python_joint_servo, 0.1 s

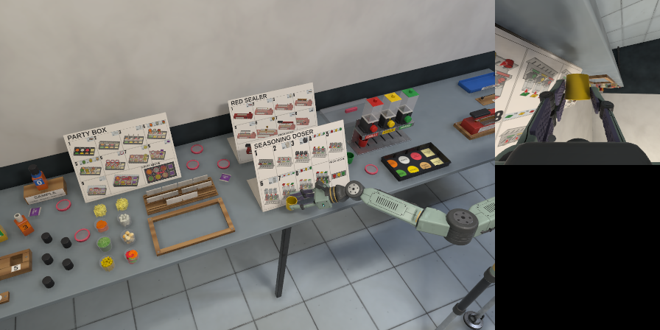R joints -99 90 98 69 -40 -34 118, 611 757 861, 46 77 -45, -86 51 0, 43. Torso joints 611. Base. Camera -238 1299 2107, 64 -25 -72, -36 -93 0
arm.servo_j([-1.722, 1.563, 1.719, 1.207, -0.698, -0.590, 2.060])
arm.gripper.move(0.043)
torso.move(0.611)
base.move(0.000, 0.000, 0.000)

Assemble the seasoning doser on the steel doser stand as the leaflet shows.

arm.servo_j([-1.743, 1.584, 1.706, 1.267, -0.696, -0.628, 2.043])
arm.gripper.move(0.040)
